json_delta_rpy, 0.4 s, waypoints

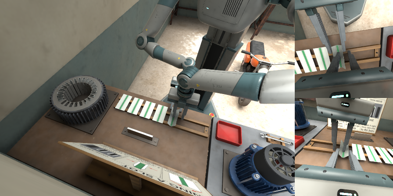R 478 72 36, 83 36 -42, 39 -92 0, 40. L 499 105 30, -1 3 -100, -39 92 4, 32. Base. Camera 919 258 670, -48 -42 -77, -68 73 2

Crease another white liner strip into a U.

{"right": {"position": {"x": 0.1, "y": 0.5, "z": -14.4}, "rotation": {"roll": -0.1, "pitch": -0.1, "yaw": 0.0}, "grip": 0.33}, "left": {"position": {"x": 0.1, "y": 0.2, "z": 0.2}, "rotation": {"roll": 0.8, "pitch": 0.4, "yaw": 0.0}}}
